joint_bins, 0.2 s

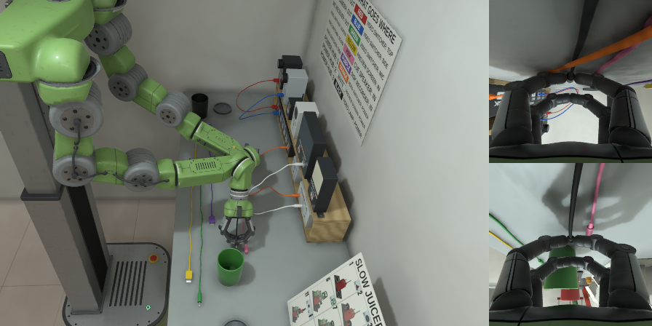R joints -13 -13 68 32 9 -118 55, 489 -233 40, -2 -53 -85, 100 -4 0, 6, tips 19 -10 130, 18 12 130, -18 5 132, -18 -5 131. L joints -20 17 38 15 -17 -107 58, 557 230 16, 9 79 -60, -99 11 0, 9, tips 18 12 130, 18 -13 130, -18 -6 132, -18 5 132. Torso joints 801. Base. Camera 366 -958 1070, 12 73 -68, 99 -8 9

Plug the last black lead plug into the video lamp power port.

128 128 128 128 128 128 128 0 128 128 128 128 128 128 128 128 128 128 128 128 128 128 128 128 128 128 128 0 128 120 122 128 140 119 128 140 117 128 117 117 128 128 128 128
